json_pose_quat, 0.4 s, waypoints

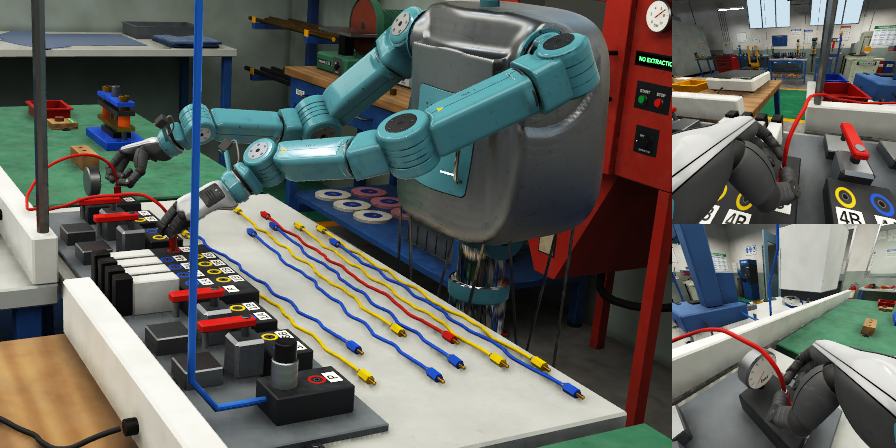R 631 -472 85, 61 22 -76, 34 -94 0, 4, tips 18 33 107, 18 61 108, 6 43 74. L 629 -112 84, 32 -55 -77, -86 -50 0, 4, tips 18 -33 106, 18 -61 108, 7 -43 74. Base. Camera 1209 1591 633, -46 -84 -28, -89 46 6
{"right": {"position": [0.631, -0.472, 0.085], "rotation": [0.059, -0.925, -0.163, -0.338], "gripper": 0.004, "thumb": [0.018, 0.033, 0.107], "index": [0.018, 0.061, 0.108], "middle": [0.006, 0.043, 0.074]}, "left": {"position": [0.629, -0.112, 0.084], "rotation": [0.170, 0.815, -0.469, 0.296], "gripper": 0.004, "thumb": [0.018, -0.033, 0.106], "index": [0.018, -0.061, 0.108], "middle": [0.007, -0.043, 0.074]}, "base": [0.000, 0.000, 0.000]}

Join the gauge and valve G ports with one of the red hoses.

{"right": {"position": [0.632, -0.472, 0.086], "rotation": [0.060, -0.924, -0.163, -0.342], "gripper": 0.000, "thumb": [0.018, 0.036, 0.107], "index": [0.019, 0.052, 0.108]}, "left": {"position": [0.630, -0.115, 0.084], "rotation": [0.172, 0.813, -0.467, 0.301], "gripper": 0.001, "thumb": [0.018, -0.036, 0.106], "index": [0.019, -0.054, 0.108]}}
